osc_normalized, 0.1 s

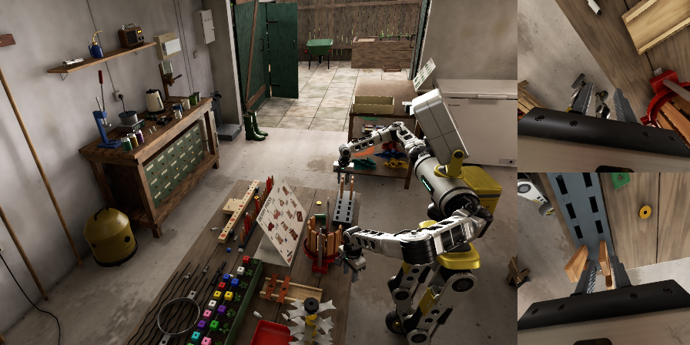R 327 -536 908, 1 0 -100, 96 -28 1, 29. L 421 169 914, -1 0 -100, 46 -89 0, 38. Base. Camera 676 1101 1966, 7 -86 -51, -100 -4 -7

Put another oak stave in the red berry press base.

[0.000, 0.000, 0.000, 0.000, 0.000, 0.000, 1.00, 0.000, 0.000, 0.000, 0.000, 0.000, 0.000, 0.30, 0.000, 0.000, 0.000]
